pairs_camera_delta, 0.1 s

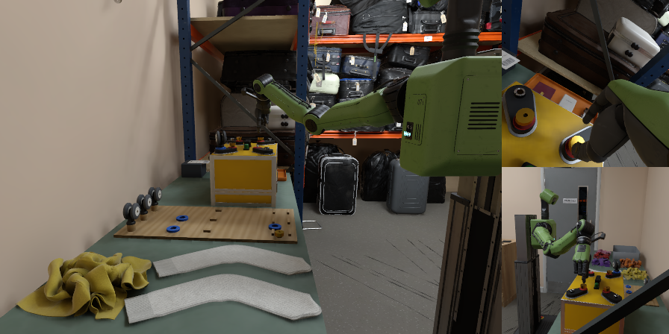R 38 -171 1404, -6 98 21, 12 -20 97, 20, tips 15 22 125, 15 72 126, 6 43 74, -10 40 66. Base. Camera 391, 0 -98 -20

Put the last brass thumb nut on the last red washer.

position x=+0 y=-5 z=-1 rotation rx=+0.2 ry=-0.3 rz=+0.2 grip=-1 thumb thumb_x=+0 thumb_y=+0 thumb_z=+0 index index_x=+0 index_y=-1 index_z=+0 middle middle_x=+0 middle_y=+0 middle_z=+0 ring ring_x=+0 ring_y=+0 ring_z=-1 | base forward=+0 left=+0 turn_left=+0.0
